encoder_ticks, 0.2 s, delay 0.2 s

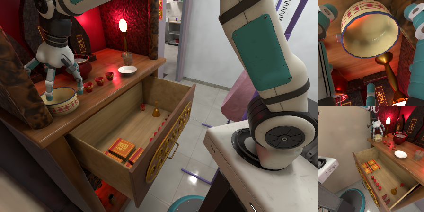R joints 36 29 77 7 53 -17, 636 -389 506, 34 -13 -93, 86 -36 36, 150, tips 0 -83 147, 79 -26 147, 49 67 147, -49 67 147, -79 -26 147. Torso joints 980. Camera 418 170 768, -23 -76 -61, -96 28 2
2460,2380,2928,2131,2651,1852,150,0,-83,147,79,-26,147,49,67,147,-49,67,147,-79,-26,147,980

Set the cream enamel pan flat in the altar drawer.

2452,2382,2929,2140,2642,1875,150,0,-83,147,79,-26,147,49,67,147,-49,67,147,-79,-25,147,980
